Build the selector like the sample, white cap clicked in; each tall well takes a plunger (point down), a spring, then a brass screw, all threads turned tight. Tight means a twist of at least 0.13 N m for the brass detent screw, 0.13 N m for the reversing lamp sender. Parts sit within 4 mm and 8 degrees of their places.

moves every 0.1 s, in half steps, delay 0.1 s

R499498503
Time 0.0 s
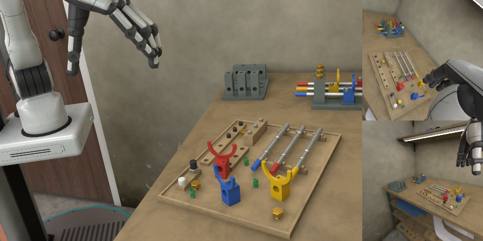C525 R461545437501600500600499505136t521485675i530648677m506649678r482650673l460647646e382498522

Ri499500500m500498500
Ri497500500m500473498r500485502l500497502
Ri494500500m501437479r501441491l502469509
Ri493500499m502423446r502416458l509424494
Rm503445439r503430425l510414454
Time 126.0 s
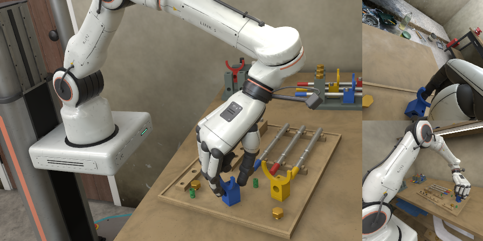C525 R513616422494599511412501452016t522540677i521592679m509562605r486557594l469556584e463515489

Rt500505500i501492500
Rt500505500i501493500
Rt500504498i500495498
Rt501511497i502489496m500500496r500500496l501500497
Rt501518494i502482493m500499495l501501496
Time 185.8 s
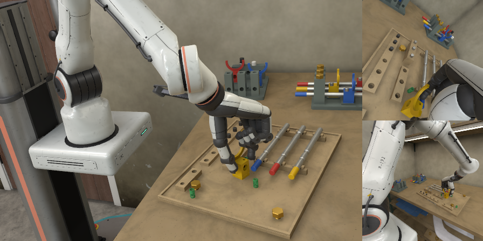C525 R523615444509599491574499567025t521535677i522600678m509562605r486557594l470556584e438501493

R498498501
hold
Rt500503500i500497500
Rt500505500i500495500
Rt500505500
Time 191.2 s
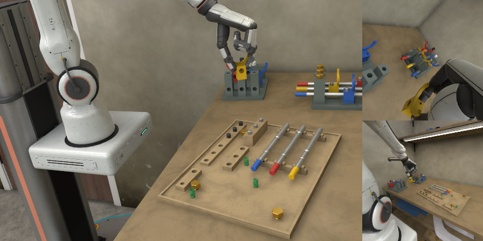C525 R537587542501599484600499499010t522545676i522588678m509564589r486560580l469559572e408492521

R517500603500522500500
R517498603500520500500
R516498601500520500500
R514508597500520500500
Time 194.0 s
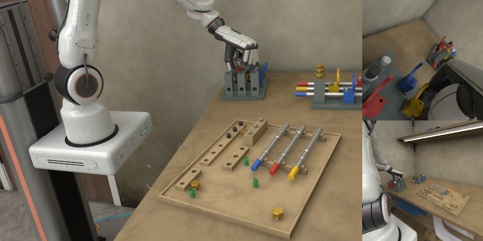C525 R543614579496599484596499471010t521545676i522588678m509564589r486560580l469559572e439498541

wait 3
R499498498
hold
hold
R499498498t501515496i502486496
Rt500506498i501494498
Rt500499500i500501500
Rt500499500i500501500
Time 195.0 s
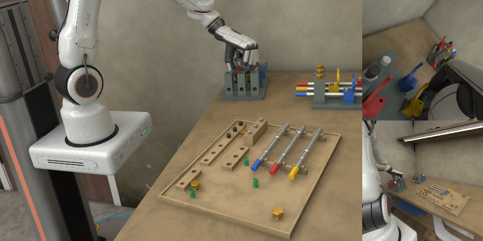C525 R543614579496599484596499471011t521544676i522589678m509564589r486560580l469559572e439498541

Rt500499500i500501500
Rt500498500i500502500
Rt500495500i500504500m500500501r500500501l500500501
Rt500492500i499507500m500501505r500498506l500499502
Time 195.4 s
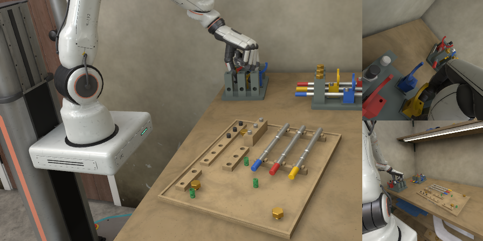C525 R543614579496599484596499471015t521542676i522591678m509564589r486560580l469559572e439498541

Rt500494500m500498509r500498505l501497507
Rm500498511r500496506l501498504
Rr500499507l501498507
Rm499501505l501499506
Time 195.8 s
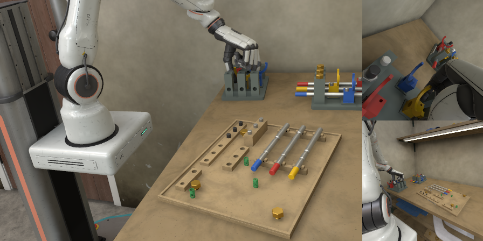C525 R543614579496599484596499471024t521535676i521598678m509562599r486557587l469557578e439498541

Rm499500503r500501505l501499506
Rm500500503r500500503
hold
Rm500500502
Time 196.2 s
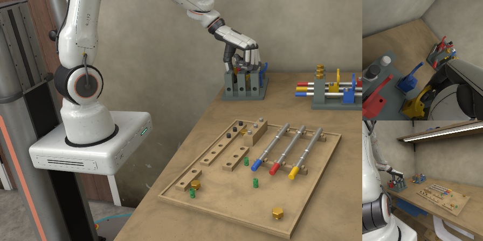C525 R543614579496599484596499471024t521535676i521599678m509562604r486557593l470555585e439498541

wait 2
R499490498m500500501
R499482498
R499472498
R499464498
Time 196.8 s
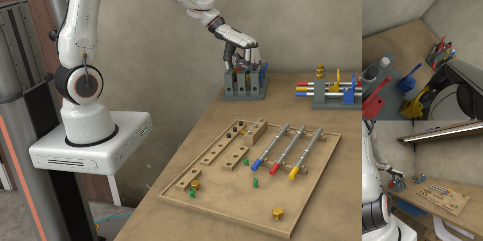C525 R543612579496599484596499471024t521535676i521599678m509561605r486557593l470555585e438498540

R499454494500502500500
R498448486
R498452463504506500500
R500462438506508499500
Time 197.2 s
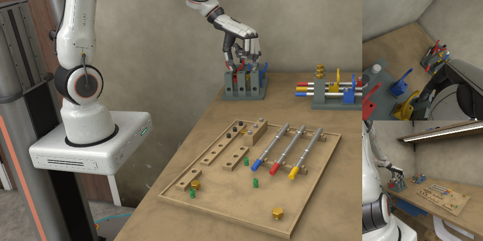C525 R543601577496599485595499470024t521535676i521599678m509561605r486557593l470555585e434496536

R501472416505510497500
R500482405505512497500
R499492397505514497500
R499498399507514497500
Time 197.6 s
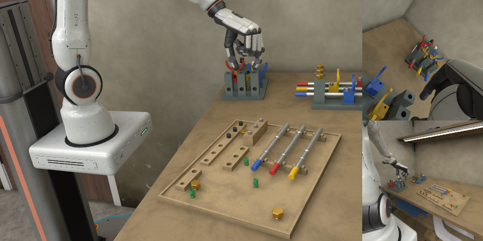C525 R543596558497599490592499462024t521535676i521599678m509561605r486557593l470555585e426493528

R499500399507514497500
R499502397505512497500
R498508402505512496500
R500512410505512496500
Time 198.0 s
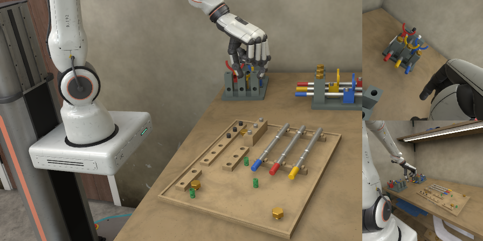C525 R544597536498600497588500453024t521535676i521599678m509561605r486557593l470555585e421492524

R500518423503510497500
R499526436503510497500
R499532454
R497534475499504498500
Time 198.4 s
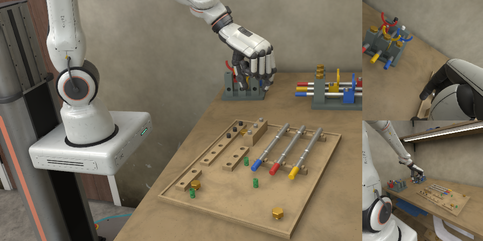C525 R544602520500600501584501446024t521535676i521599678m509561605r486557593l470555585e421493523

R498522490
R498508496
hold
hold
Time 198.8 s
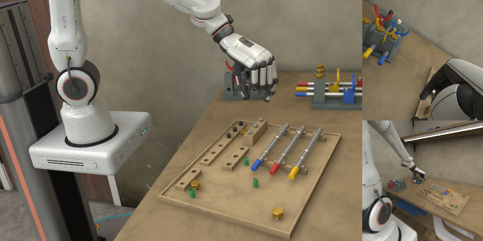C525 R544606518500600501584500446024t521535676i521599678m509561605r486557593l470555585e423493523

Rt500499500i500501500
Rt500491502i501511502m499501511
Rt500474503i502527503m498510538
Rt501464501i507536501m497545564
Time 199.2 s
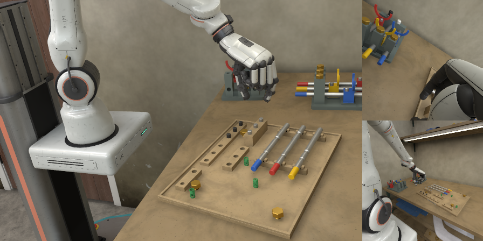C525 R544606518501600500584500445033t521529678i522606679m508561612r486557593l470555585e423493523

Rt501465498i507531498m498574557
Rt500474496i509523496m501567530
Ri506512497m503545506
Rm503520500
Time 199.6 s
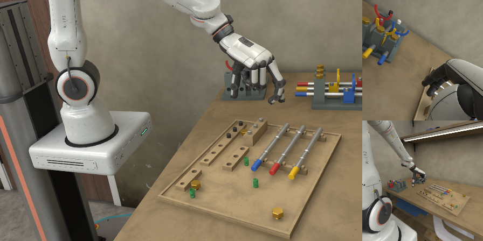C525 R544606518501600500584500446132t521488676i531646678m507635678r486557593l470555585e423493523

hold
R500500500
R503500501 B499498500
R507498506 B497496499
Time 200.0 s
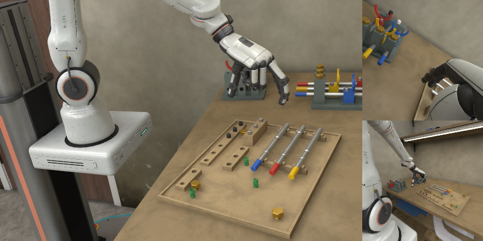C525 R545606518501600500584500445136t521485675i533648677m509649678r486557593l470555585e423493523

R509498509 B496493499
R512498512 B495491500
R517498512 B494489500
R518498516 B493488500
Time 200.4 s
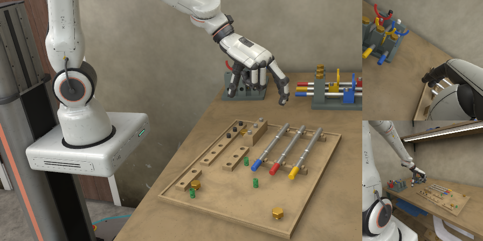C525 R545606518500600500584500445136t521485675i533648677m509649678r486557593l470555585e423493521

R519498518 B493488500
R519498518 B493488500
R518498516 B494488500
R518498516 B494488500
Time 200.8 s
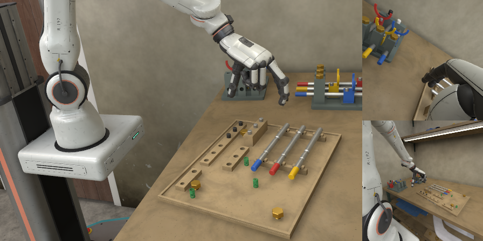C525 R544606518500600500584500445136t521485675i533648677m509649678r486557593l470555585e423494518

R515500513 B494490500
R511498510 B495492500
R509498509 B496494500
R506498504 B498496500
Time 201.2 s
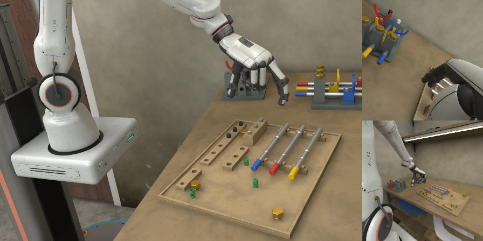C525 R544606518500600500584500445136t521485675i533648677m509649678r486557593l470555585e422495516

hold
hold
hold
hold
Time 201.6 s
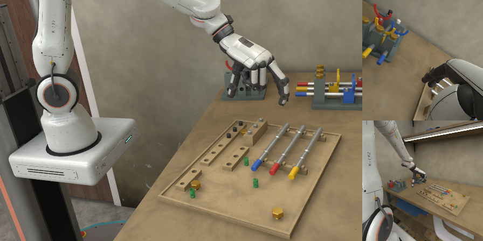C525 R544606518500600500584500445136t521485675i533648677m509649678r486557593l470555585e423495516

hold
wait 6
R503498483t500507501i500493501m500496500
R510500465501500502500t500512501i500488501m500491500
R512500455t500515501i500486501m500488500
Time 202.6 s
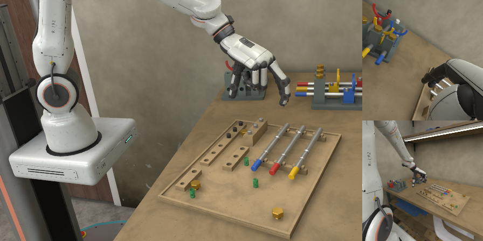C525 R545606514500600501584500445130t521492677i533641678m509645678r486557593l470555585e424495515

R512500455503500501500t500512500i500488500m500488500
R514498454t500512500i500489500m500488500
R514498454501500502500t500512500i500489500m500488500
R512498455t500513500i500489500m500488500
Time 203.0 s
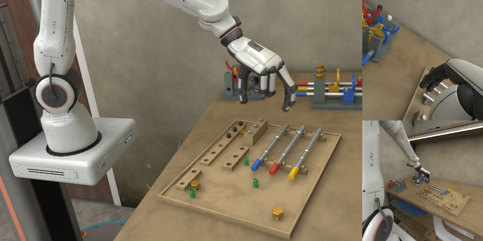C525 R549607504498600502584503446098t521508677i533625678m509629678r486557593l470555585e427496513

R512498455500502500500t500511500i500489500m500488500
R512500455500502500500t500510500i500489500m500488500
R513498452500500500500t500509500i500488500m500488500
R513500452501500502500t500509500i500488500m500488500
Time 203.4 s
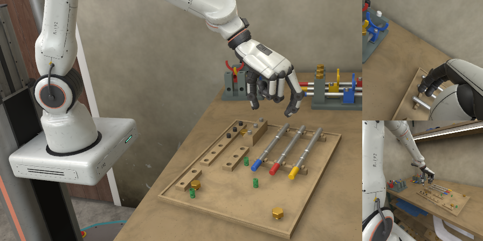C525 R552607494497600503584504446069t521522677i533611678m509613678r486557593l470555585e430497511

R514498454t500509500i500488500m500488500
R514498454500500500500t500509500i500487500m500488500
R513500452500500500500t500509500i500487500m500488500
R511500453t500510500i500489500m500488500
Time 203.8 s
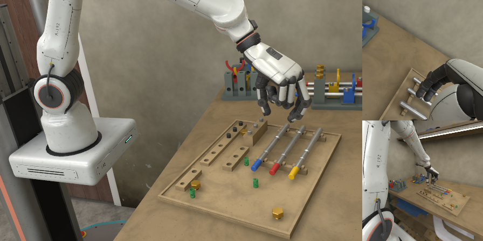C525 R555607484495600504584506446042t521533677i533594678m509598678r486557593l470555585e434498508

R512500455500500500500t500510500m500494500
R512500455501500502500t500510500m500495500
R514500454t500502499i500498499
R514500454t501506498i500496499m500494499r500500498l500501498
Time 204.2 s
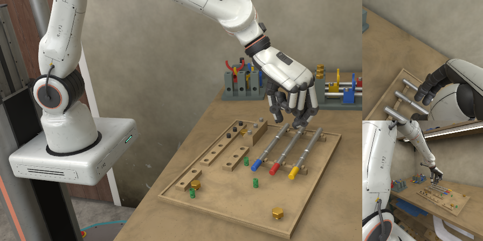C525 R559608474494600505584508446024t521544677i533587678m509590678r486557593l470555585e439501504

R512500455500502500500t500501500i500499500m500499500r500500501l501500500
R511502453501502502500t500507499i500498500m500498499r500500499l500500499
R512504455t501512497i499496498m500496498r500500496l500500496
R514506454502500499500t500499500i500502500m500500501r500500501l500500501
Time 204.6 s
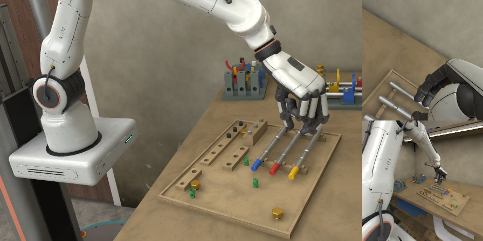C525 R562609464492600505583509445013t522550675i533584677m509586677r486557592l470556583e443504500

R513506457502500499500t499495502m500502501
R509512467500500500500r500500503l500500503
R504516480t500497501
R500510491
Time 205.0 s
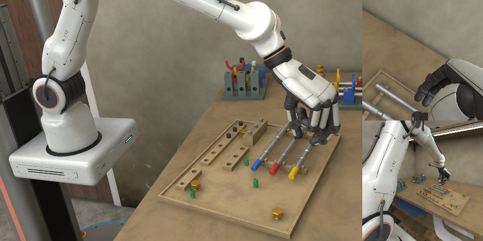C525 R564612457492599506583510446021t521545677i533587678m509588678r486557594l469556585e448507497

hold
hold
hold
hold
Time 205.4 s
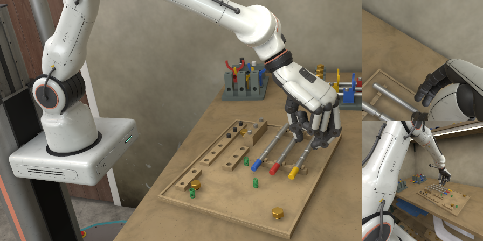C525 R565612456492600506583510446021t521545677i533587678m509588678r486557594l469556585e448507497

R498498501
R499498503
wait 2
R497498499
hold
R495504498
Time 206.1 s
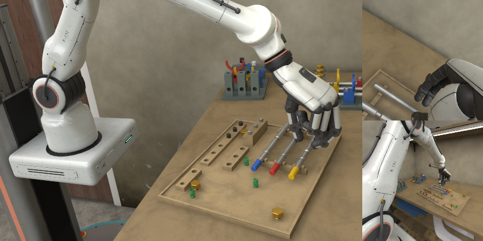C525 R565612457492600506583510446021t521545677i533587678m509588678r486557594l469556585e448506497

R494514496
R494522496
R495524498
R496520500
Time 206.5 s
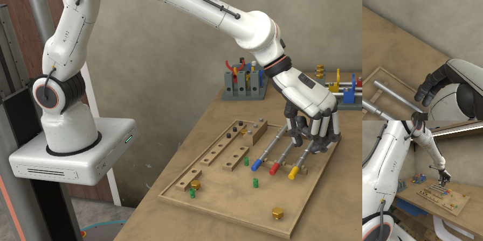C525 R564617456492600506583510446021t521545677i533587678m509588678r486557594l469556585e448507496

R496516502
R498510501
hold
hold
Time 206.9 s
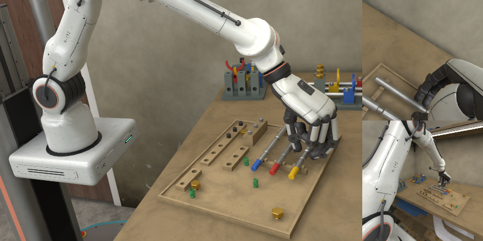C525 R564619456492600506583510446021t521545677i533587678m509588678r486557594l469556585e449508496

hold
Rt500505500i500496500m500495500
hold
Rt500505500i500496500m500495500
Rt500505500i500501500m500495500
Rt500504500i500501500m500495500
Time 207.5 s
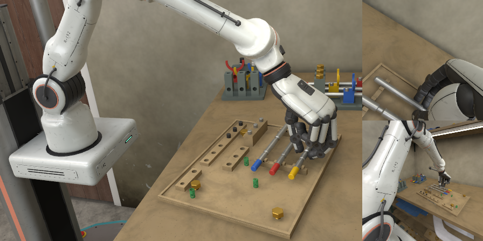C525 R564619456492600506583510446012t522550677i534584678m509583678r486557594l469556585e449508496

Rt499500500i500499500m500499500
Rt501514495i499492498m499493496r500500498l501500498
Rt503529488i498484495m499486492r500500496l501501496
Rt505540482i496480492m498481490r500500496
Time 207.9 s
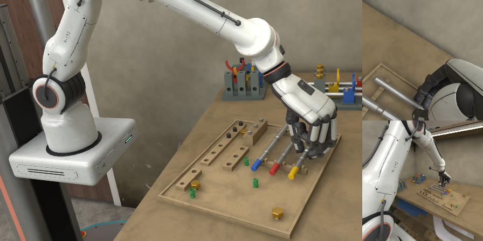C525 R564619456492600506583510446008t521553676i534583678m509581678r486557593l470556584e449508496

Rt505538482r500500496l501501496
Ri496480492m499481490r500500496l501501497
Rr500500496l501501497
Rr500501496l500501497
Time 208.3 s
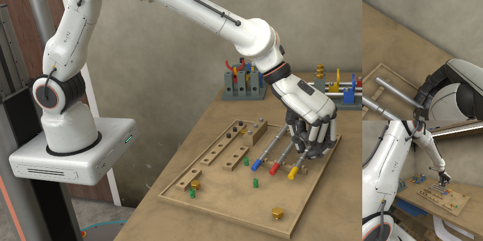C525 R564619456492600506583510446006t521555676i533583678m509581677r486557587l470557579e449508496

Rt505537483r499501496l500500497
Rr499501496l500501497
hold
Rr500501497l500501497
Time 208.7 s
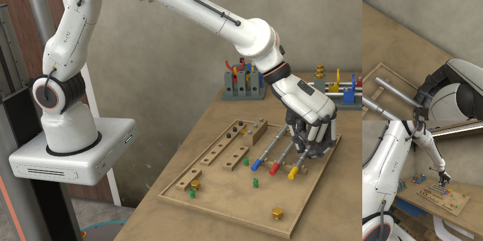C525 R564619456492600506583510446006t522554676i533583678m510580677r486558582l470558575e449508496

hold
Rr500502498l500501498
hold
hold
R497486499m497480490r499502499
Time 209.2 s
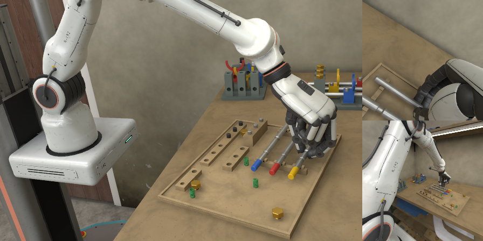C525 R564619456492600506583510446006t522554676i533583678m510580677r486560580l469560572e449508496

R498472501
R497460503500500500500
R494458511
R486462531500496500500
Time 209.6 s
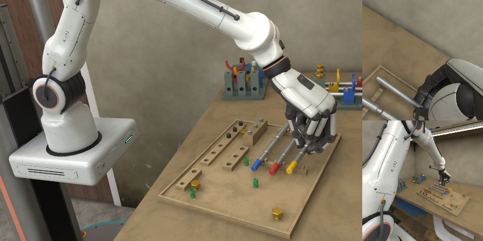C525 R563614457492600506583510446006t521554676i533583678m508580677r485561579l469560572e447506497

R477472550500494500500
R469480565500494500500
R465484578501492502500
R462488584501490502500
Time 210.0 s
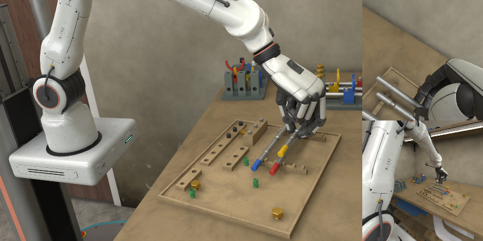C525 R558609469492600505586509449006t521554676i533583678m508580677r485561579l469560572e438501503

R460490589501490502500
R457494593501490502500
R459496592503490501500
R459498592503490501500
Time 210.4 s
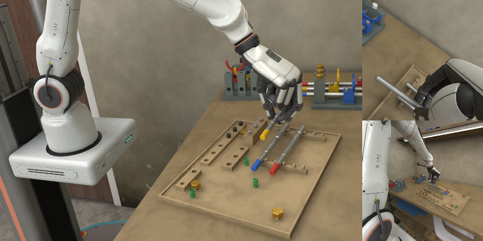C525 R549607489492600504589509456006t521554676i533583678m508580677r485561579l469560572e428496509

R458496590503490501500
R459498592501490502500
R460500589501490502500
R460504589503490501500
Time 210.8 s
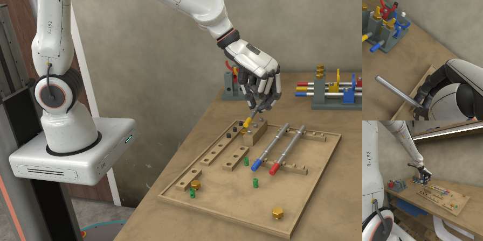C525 R541607509492600503592509462006t521554676i533583678m508580677r485561579l469560572e420494513

R461506587503490501500
R464508579503492501500
R469512567503494501500
R476520548503494503500
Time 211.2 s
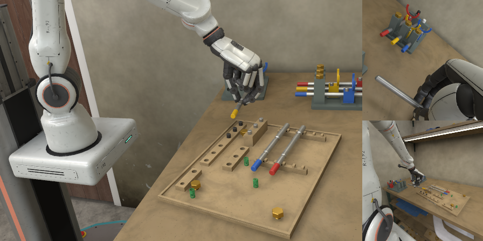C525 R532609527492600503594509468006t521554676i533583678m508580677r485561579l469560572e415493515

R485528534
R491530518501498502500
R497524503t504537483m499481490
R499510498
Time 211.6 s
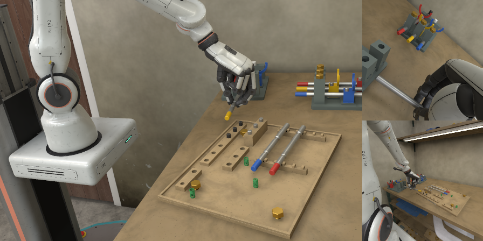C525 R530616534490600503595510471006t521554676i533583678m508580677r485561579l469560572e418494516

hold
R497496499
hold
hold
hold
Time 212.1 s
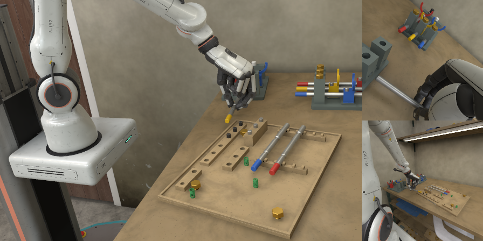C525 R530617534490599503595510471006t521554676i533583678m507580677r485561579l469560572e418494516

R498498496
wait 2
R499496498
hold
Rt503536483i497479491
R500498500502498499500
R501496502504494498500
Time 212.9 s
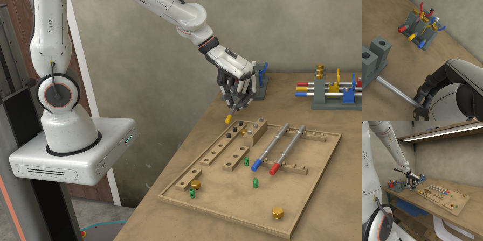C525 R530617533490599503595510471006t521554676i533583678m507580677r485561579l469560572e418494516

R502496504504494498500
R502496510
R501498513
R501496513
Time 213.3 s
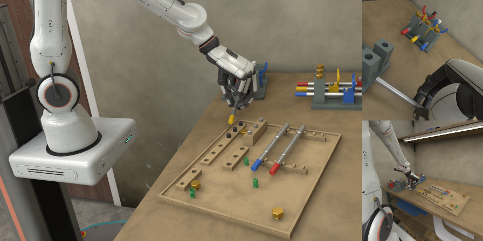C525 R531617535491599505596510474006t520554676i533582677m507580677r485561579l469560572e418494516

R503496512
R502496510
R501496506
R499496503
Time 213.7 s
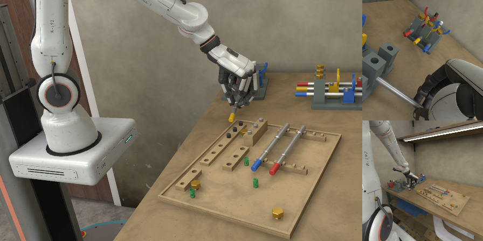C525 R531617538491599505596510474006t520554676i533582678m507580677r485561579l469560572e419494517

hold
hold
R500496509500500500500
R503496521
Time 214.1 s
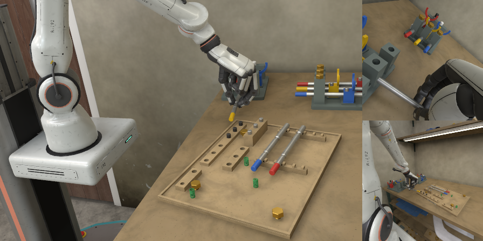C525 R532617539491599505596510474006t521554676i533582678m507580677r485561579l469560572e420494517

R506496528
R507496530
R510496531500500500500
R507496530
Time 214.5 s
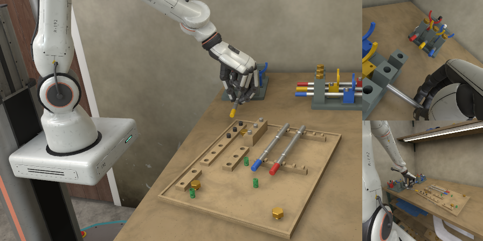C525 R534617546491599504596510474006t520554676i533582677m507580677r485561579l469560572e423495519

R507496530
R507496530
R507496530
R506498528
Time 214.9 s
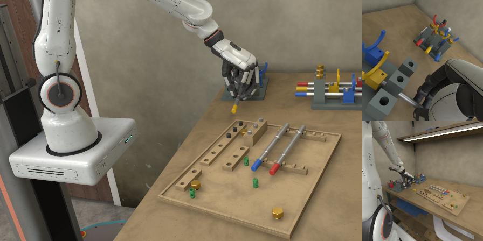C525 R535617552490599504596510474006t520554676i533582677m507580677r485561579l469560572e426496521

R507498525
R505496520
R501496511
hold
